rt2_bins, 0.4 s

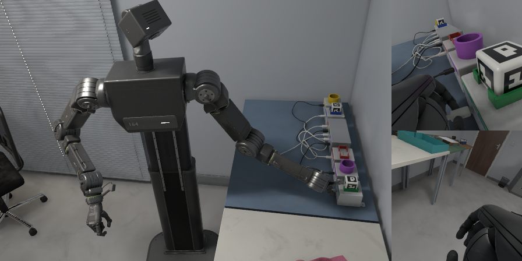R 314 -196 106, 6 34 -94, 98 -17 0, 10, tips 14 23 91, 14 56 92, 5 37 62, -8 34 55, -18 33 50. L 72 709 34, 3 44 -90, 99 -10 -1, 2, tips 14 -28 90, 15 -48 92, 5 -38 52, -8 -36 47, -18 -35 42. Base. Camera 1147 277 1152, -81 -9 -58, -5 99 -9

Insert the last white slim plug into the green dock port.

0 128 128 128 128 128 128 222 128 128 128 128 128 128 128 128 128 128 128 128 128 128 128 128 131 128 128 128 128 255 129 124 125 129 132 124 128 128 128 128 128 128 128 128 128 128 128 128
